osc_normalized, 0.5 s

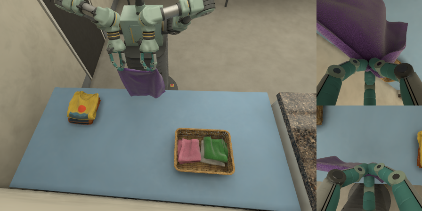R 481 -53 1160, 47 7 -88, -42 -86 -30, 0, tips 0 -7 147, 5 1 147, -9 5 148. L 479 108 1160, 47 0 -88, -84 31 -45, 4, tips 0 8 146, 6 -7 146, -12 -6 145. Base. Camera 1082 250 1835, -49 -10 -87, -9 99 -7

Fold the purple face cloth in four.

[-0.084, -0.031, -0.032, -0.024, 0.035, 0.002, 0.26, 0.000, 0.000, 0.000, 0.000, 0.000, 0.000, 0.000, 0.000, 0.000, -0.084, -0.057, -0.034, 0.059, 0.014, -0.114, 0.46, 0.000, 0.000, 0.000, 0.000, 0.000, 0.000, 0.000, 0.000, 0.000, 0.000, 0.000, 0.000]
